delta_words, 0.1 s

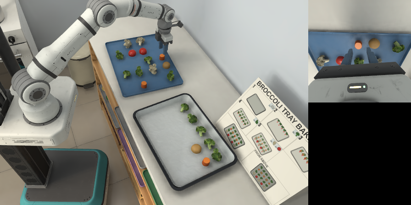R 84 952 1149, 0 100 0, 42 0 -91, 43. Base. Camera 1030, 3 78 63, 100 -4 0

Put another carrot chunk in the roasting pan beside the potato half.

R left 1 down 3 away 4 tipaway 0 B500500500
